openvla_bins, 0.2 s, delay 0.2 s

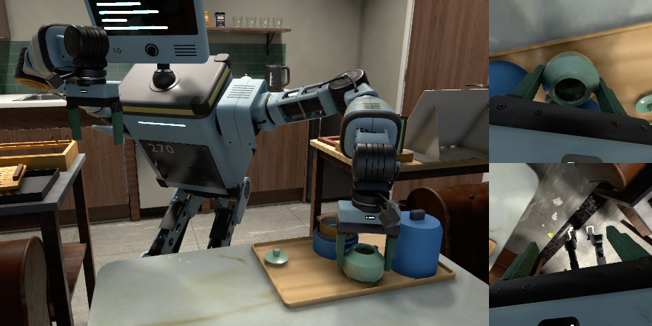R -341 -60 856, 0 96 27, -93 -10 35, 110. L 238 198 738, 0 96 27, -99 -4 14, 80. Base. Camera 429, 0 -96 -27

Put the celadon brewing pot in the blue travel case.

128 128 128 128 128 128 255 127 106 125 128 128 128 168 128 128 128
